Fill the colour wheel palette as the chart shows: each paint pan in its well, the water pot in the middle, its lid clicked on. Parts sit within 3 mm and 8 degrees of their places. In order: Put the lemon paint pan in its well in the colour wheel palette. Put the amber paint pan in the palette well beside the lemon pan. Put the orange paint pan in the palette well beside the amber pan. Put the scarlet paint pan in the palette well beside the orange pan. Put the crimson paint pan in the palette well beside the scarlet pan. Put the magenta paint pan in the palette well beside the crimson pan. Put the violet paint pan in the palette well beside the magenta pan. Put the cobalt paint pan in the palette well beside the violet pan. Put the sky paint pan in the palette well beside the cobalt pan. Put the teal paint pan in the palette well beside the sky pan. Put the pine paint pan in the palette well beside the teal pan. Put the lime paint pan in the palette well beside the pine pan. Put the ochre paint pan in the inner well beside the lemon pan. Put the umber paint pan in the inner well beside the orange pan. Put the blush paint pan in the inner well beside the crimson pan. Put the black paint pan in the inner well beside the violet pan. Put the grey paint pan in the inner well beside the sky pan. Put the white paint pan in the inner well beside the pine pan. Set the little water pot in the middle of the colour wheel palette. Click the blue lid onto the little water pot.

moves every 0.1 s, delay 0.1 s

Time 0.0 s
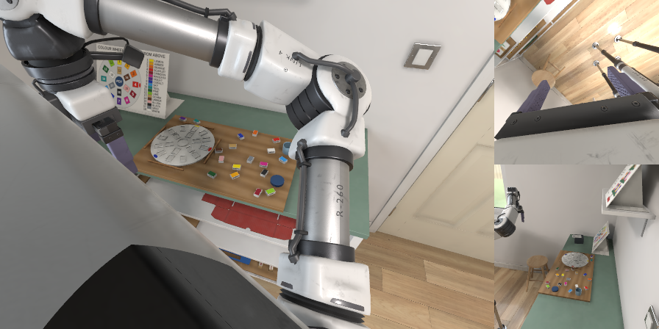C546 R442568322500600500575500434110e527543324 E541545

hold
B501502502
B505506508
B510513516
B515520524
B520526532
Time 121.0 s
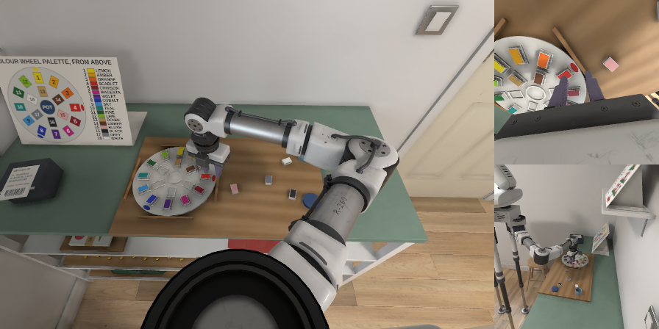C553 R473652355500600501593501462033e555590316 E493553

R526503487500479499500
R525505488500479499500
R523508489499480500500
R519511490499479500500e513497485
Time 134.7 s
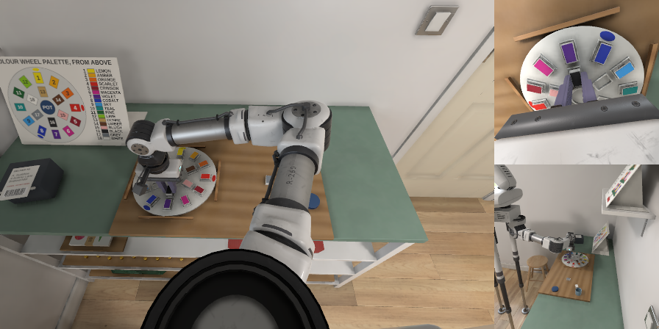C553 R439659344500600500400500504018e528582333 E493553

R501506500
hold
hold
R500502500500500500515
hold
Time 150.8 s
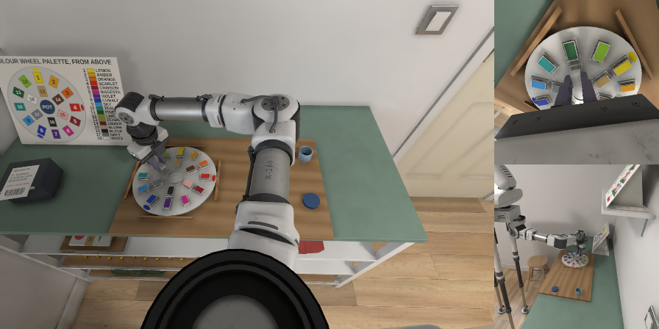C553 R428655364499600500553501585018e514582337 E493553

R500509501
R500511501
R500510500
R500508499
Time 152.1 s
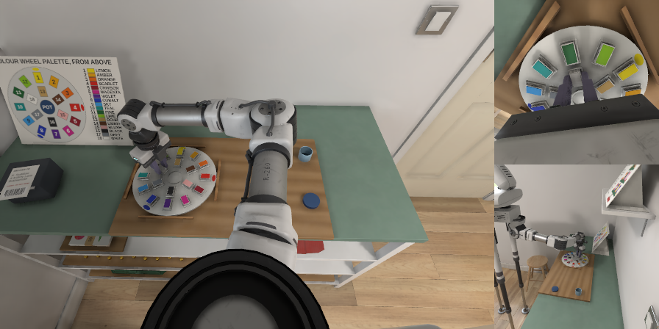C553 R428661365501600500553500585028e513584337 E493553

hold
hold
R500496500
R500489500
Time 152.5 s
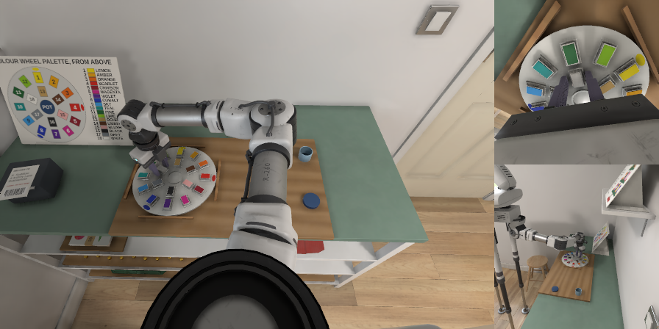C553 R428661364500600500553500585033e513585337 E493553

R506480501
R517474503e519483497
R532475504500500500529e530482494
R545482506e541488489
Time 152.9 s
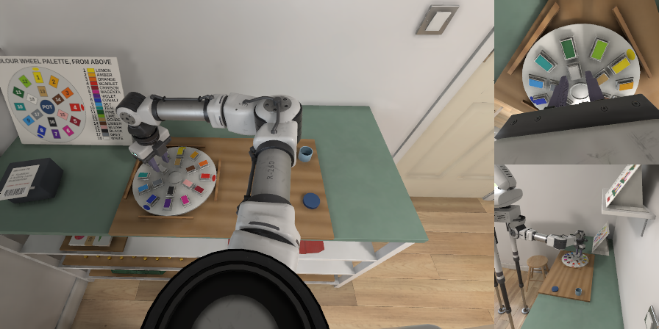C553 R430654365500600500553500585033e516581337 E493553

R553491506e546494485
R556497507e545495483
R557501506e544498480
R557500507e541498479
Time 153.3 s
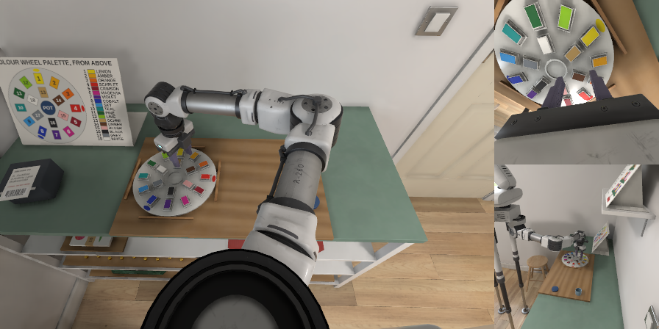C553 R450649367500600500553500585056e533577331 E493553

R556499508e538496478
R556501507e537497476
R557500507e535497474
R557500507e533499474
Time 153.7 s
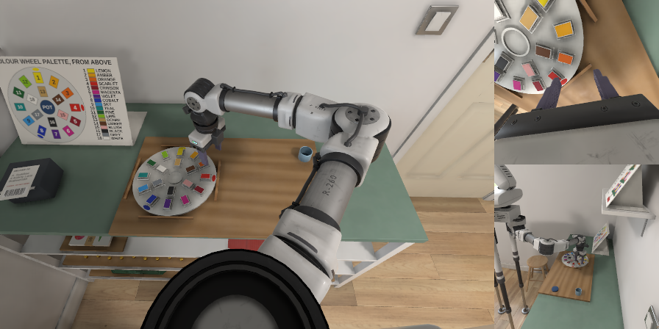C553 R473649370500600500553500585062e550576322 E493553

R557500507e529498474
R557500507e527498474
R557500508e524498475
R557500508e520498477
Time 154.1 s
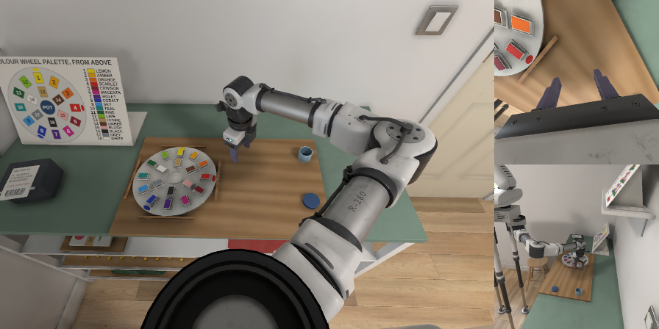C553 R497649373500600500553500585062e562576311 E493553

R556500507e519499477
R557500507e517500478
R556500507e515500479
R557501507e513501481
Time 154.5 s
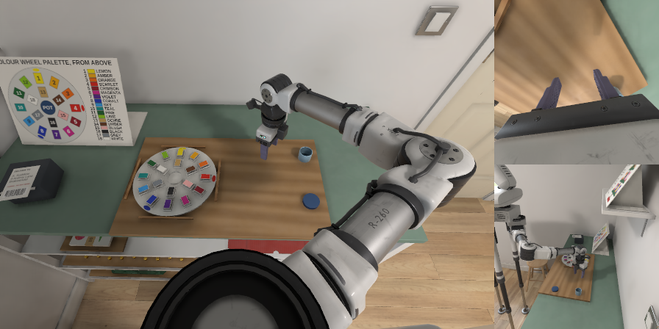C553 R520650376500600500553500585062e570576301 E493553

R554501507e510501484
R549503506e509502488
R539506505e505502492
R526509504
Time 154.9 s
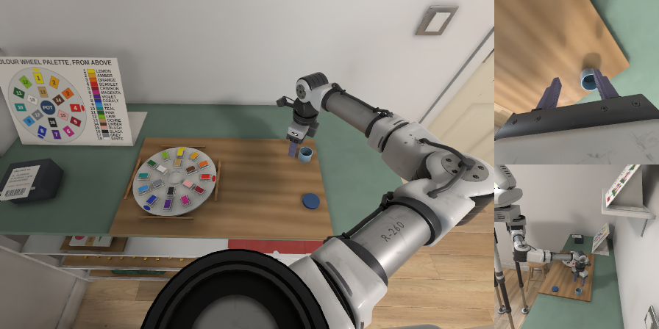C553 R541650379499600499553501585062e574576295 E493553

R514508503
R505505501
hold
hold
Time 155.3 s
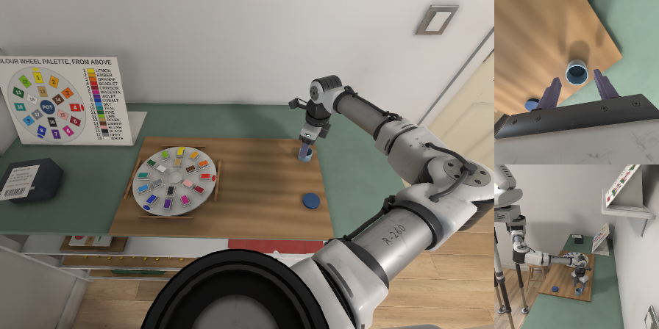C553 R549653380499600499553501585062e575577294 E493553

hold
R500506501
R500511501
R499515500
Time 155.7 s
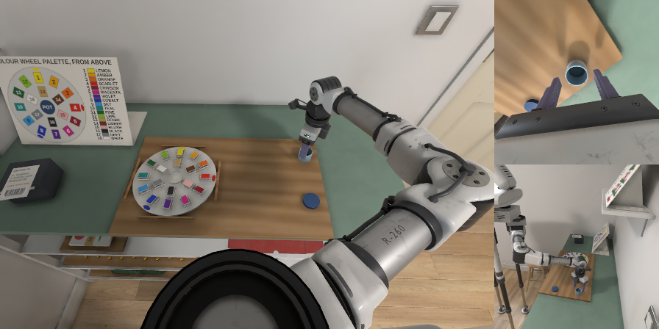C553 R549654380500600500553501585062e575578294 E493553

R499513500
R500511500
R500508500
hold
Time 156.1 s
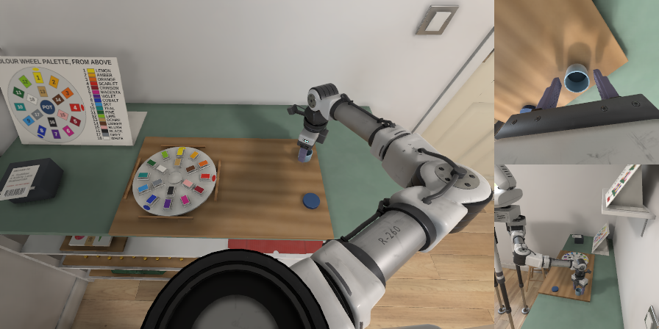C553 R549659380500600499553501585062e574581295 E493553

R500501500
hold
R500500500501500500475
hold
hold
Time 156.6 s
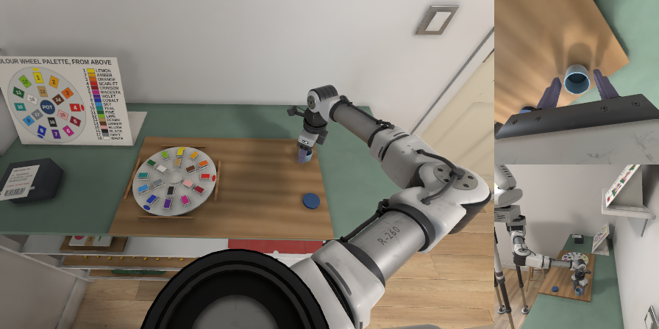C553 R549660380500600500553500585062e574582294 E493553

R500500500
hold
hold
hold
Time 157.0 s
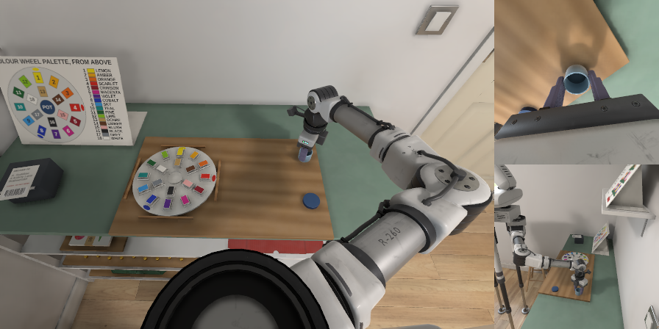C553 R549660380500600500553500585043e575582294 E493553

hold
R500496500
R500489500
R494480499e501486499
R484472496
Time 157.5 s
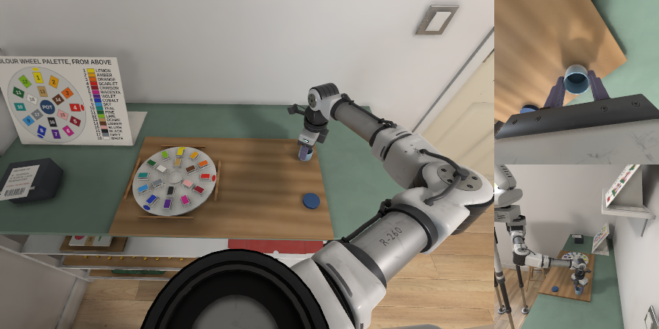C553 R549657380500600500553500585043e575581294 E493553

R470473494
R456481491
R446491489499500500500e493492511
R443496488e491494514
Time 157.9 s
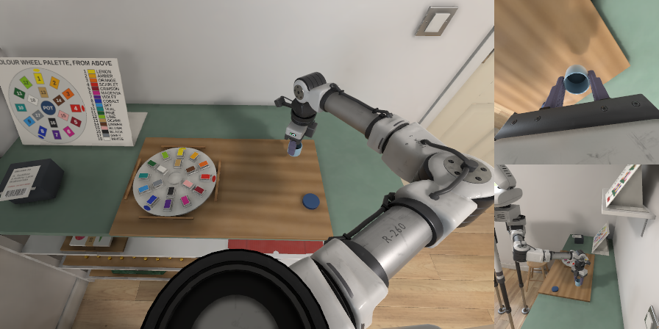C553 R535648377500600501553499585043e574576295 E493553

R443499488e488498518
R443500489e487500519
R442501488e485500520
R442501488e482501523
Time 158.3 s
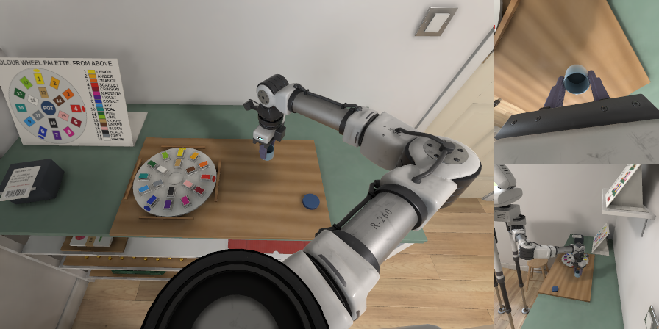C553 R512648372500600500553500585043e570575302 E493553

R443500488e479501524
R443498489e476499526
R443502488e474503526
R443499489e472501526
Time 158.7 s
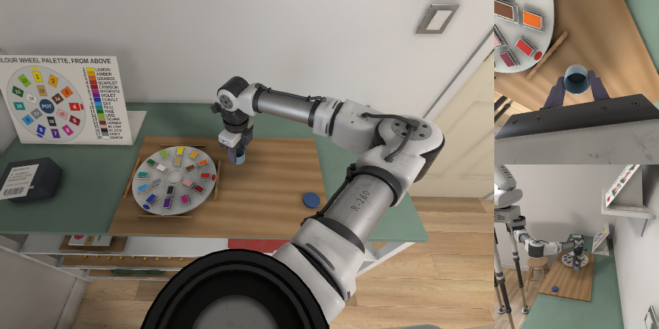C553 R488647367501600500553500585043e561574312 E493553

R443501488e469504526
R442499489500500501500e466504526
R442500489e463504525
R443500489e460503524
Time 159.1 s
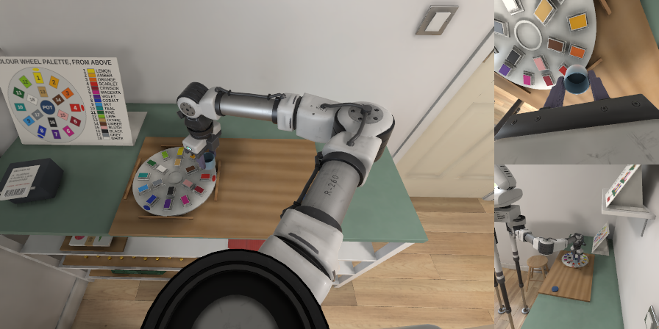C553 R465648363500600500553500585043e548576323 E493553

R446504489e459504522
R451506490e460505518
R462510492e469506513
R476513495
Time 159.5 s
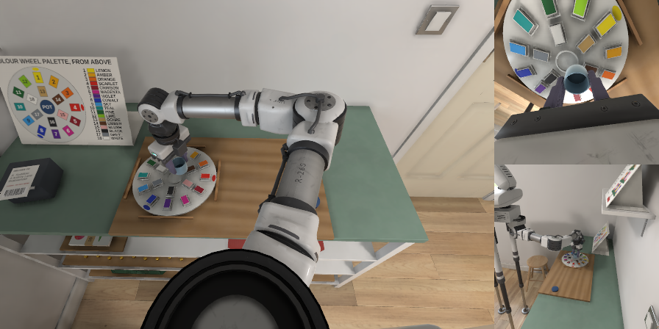C553 R444649358500600500553500585043e532576332 E493553

R489512498
hold
hold
R500500500
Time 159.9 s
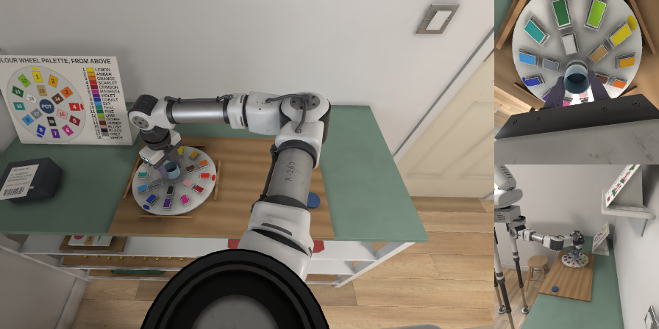C553 R439652358500600500553500585043e526578334 E493553

R500500500
R500503500
R501507500
R501510499
R500510500
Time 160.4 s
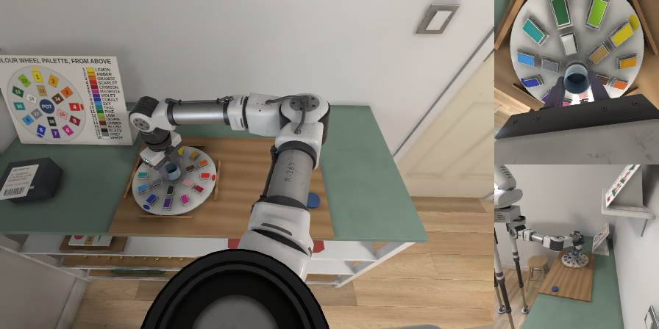C553 R440654357500600500553500585043e526579334 E493553

R500508500
R500506500
R500504500
hold
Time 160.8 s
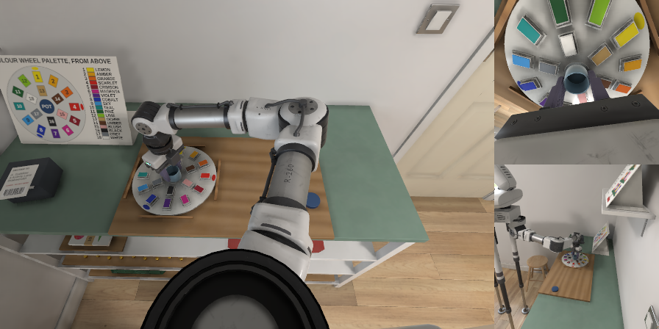C553 R440657357500600500553500585043e526581334 E493553

hold
R500501500500500500519
hold
hold
hold
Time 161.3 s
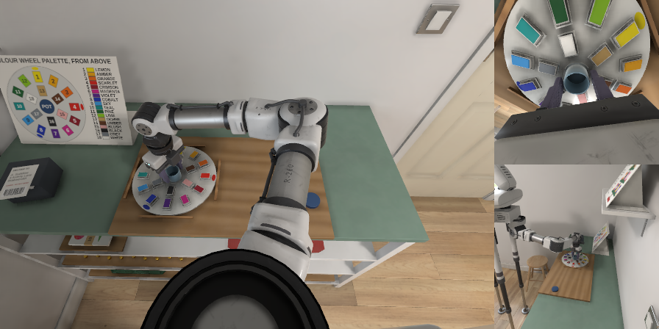C553 R440657357500600500553500585059e526581334 E493553

R500499500
R501493500
R504486499
R517485497e517490494
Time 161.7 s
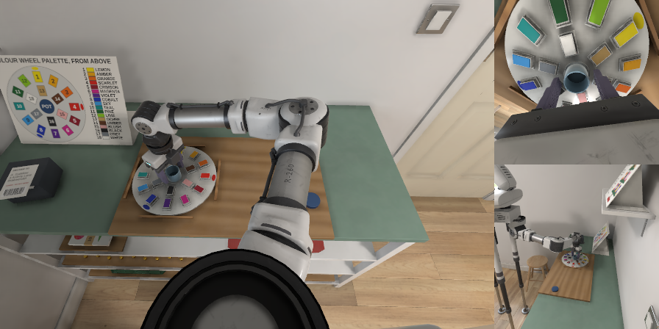C553 R440655357500600500553500585062e526581334 E493553

R532488494500500500507e531488488
R546493491e540490482
R552497489e547493476
R555498489
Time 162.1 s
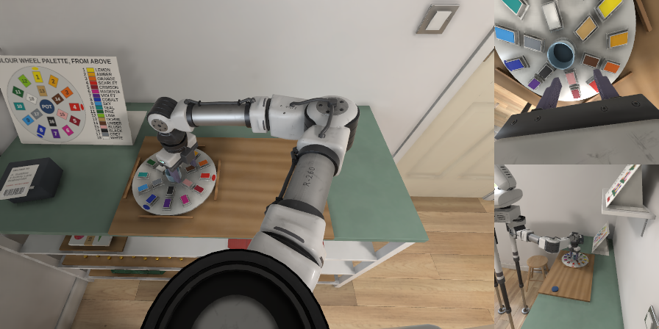C553 R454651355500600500553500585066e537577329 E493553

R555500489
R555500489
R555500489e541493463
R555500489e538490461
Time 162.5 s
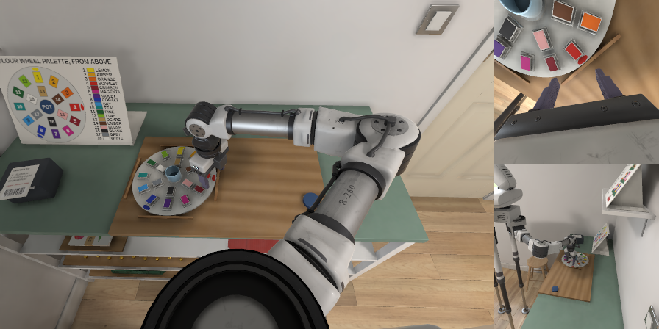C553 R476651350499600501553500585069e557576316 E493553

R555500489e536492458
R555500489e534494455
R556500489e531494453
R555500489e526493454
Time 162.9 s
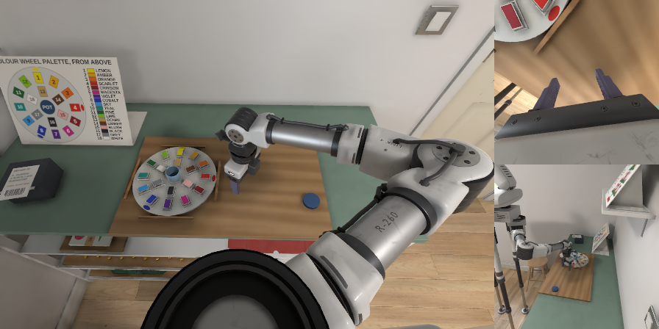C553 R499652346499600500553500585069e572573299 E493553

R555500490e523493453
R555501490e520494453
R555500490e515494456
R555500489e513494456
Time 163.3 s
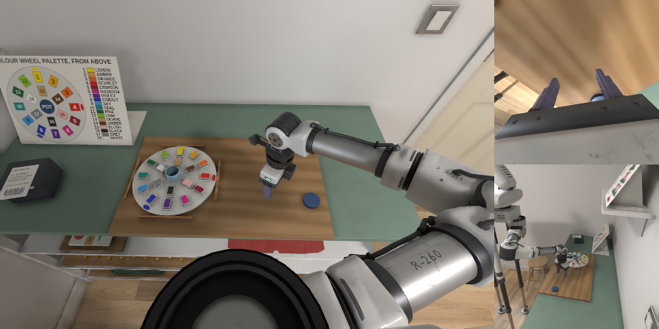C554 R521652342499600500553500585069e581571279 E493553

R554502489e509496460
R550507491
R542512492
R528515495
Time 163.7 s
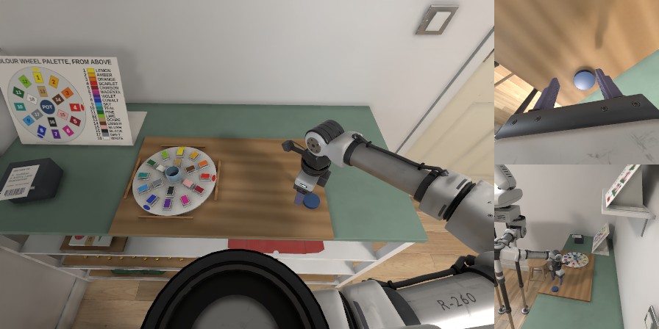C553 R542653337499600500553500585069e586569263 E493553

R514515497
R505511499500500499500
hold
hold
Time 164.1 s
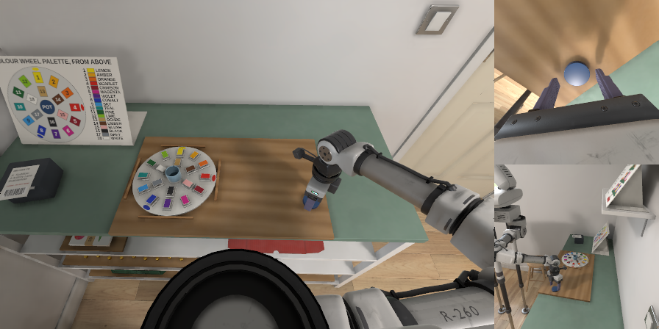C553 R548658336500600500553500585069e587572258 E493553

hold
R500505501
R500511501
R500513501
R500510501
